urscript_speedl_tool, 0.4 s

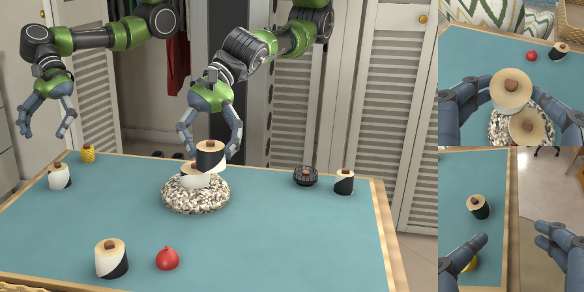R -396 407 931, -9 71 -70, -99 0 13, 62, tips 0 -40 146, 12 39 147, -12 39 147. L -17 365 749, 0 63 -77, -100 2 1, 47, tips 0 32 145, 12 -32 147, -12 -32 146. Base. Camera 499, 0 43 90, 100 0 0

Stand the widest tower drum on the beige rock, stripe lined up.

speedl(in_tool([0.000, 0.000, 0.000, 0.00, 0.00, 0.00]), a=5) # right
rq_move(130) # right
set_thumb([0.000, 0.000, 0.000]) # right
set_index([0.000, 0.000, 0.000]) # right
set_middle([0.000, 0.000, 0.000]) # right
speedl(in_tool([-0.022, 0.031, -0.026, 0.00, 0.00, 0.00]), a=5) # left
rq_move(190) # left
set_thumb([0.000, 0.000, 0.000]) # left
set_index([0.000, 0.000, 0.000]) # left
set_middle([0.000, 0.000, 0.000]) # left
set_base([0.000, 0.000, 0.000])
